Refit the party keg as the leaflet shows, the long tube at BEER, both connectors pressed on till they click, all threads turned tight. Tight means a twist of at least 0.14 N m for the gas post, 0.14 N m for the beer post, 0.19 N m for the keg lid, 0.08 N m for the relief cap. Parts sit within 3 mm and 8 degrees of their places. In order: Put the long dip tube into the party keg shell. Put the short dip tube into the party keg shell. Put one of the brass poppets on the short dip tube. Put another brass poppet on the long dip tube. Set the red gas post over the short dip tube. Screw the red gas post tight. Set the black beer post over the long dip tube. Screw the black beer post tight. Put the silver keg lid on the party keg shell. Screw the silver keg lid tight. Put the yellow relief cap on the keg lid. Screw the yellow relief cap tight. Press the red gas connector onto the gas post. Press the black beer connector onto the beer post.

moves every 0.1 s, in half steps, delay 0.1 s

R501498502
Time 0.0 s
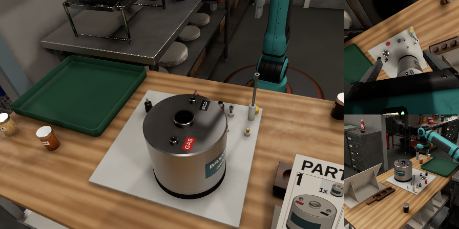C544 R535575414500600500582500442110

B504500500
B516501500
B531503500
B545505500
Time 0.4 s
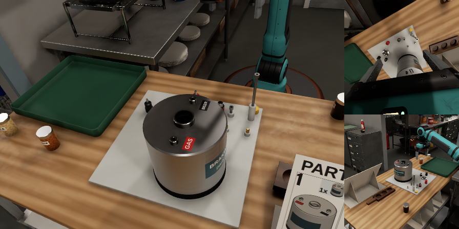C544 R532575409500600500582500442110

B554505500
B558505500
B557505500
B551505500
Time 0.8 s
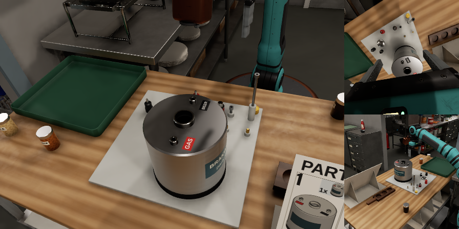C544 R521575391500600500582500442110

B541504500
B527503500
hold
hold
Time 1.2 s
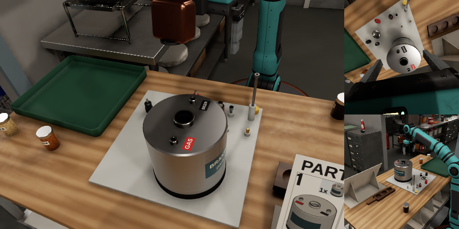C544 R514575378500600500582500442110

hold
hold
hold
hold
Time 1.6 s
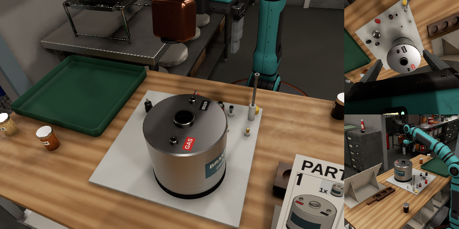C544 R514575378500600500582500442110

hold
R503498497498506499500
R504498487497512497500
R509500469495526496500
R512500451493540494500
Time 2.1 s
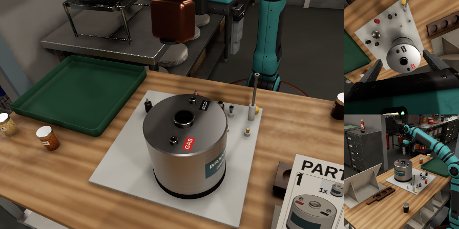C544 R515575377501600500580499440110

R520500431491558489500
R523502413488574484500
R530504392487592480500
R535506375487604473500
